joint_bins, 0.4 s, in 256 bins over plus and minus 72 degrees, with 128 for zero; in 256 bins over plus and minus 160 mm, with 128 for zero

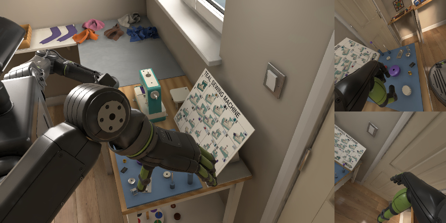R joints 8 118 33 111 -67 82 -146, 359 -335 511, 0 0 -100, 100 0 0, 96, tips 15 -12 123, 21 106 124, 4 106 125, -13 107 122, -28 104 102. L joints 11 74 -33 122 91 -44 -32, 343 227 94, -2 -13 -99, -49 86 -11, 13, tips 18 -27 107, 18 -67 108, 6 -44 74, -10 -40 66, -21 -39 59. Torso joints 423. Base. Camera 261 -632 930, 22 73 -64, 96 -30 -1

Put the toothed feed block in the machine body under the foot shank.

128 128 128 128 128 128 128 255 128 128 128 128 128 128 128 128 128 128 128 128 128 128 128 124 111 120 138 90 128 183 34 128 128 128 128 128 128 128 128 128 128 128 128 128 128 128 128 128 128 128
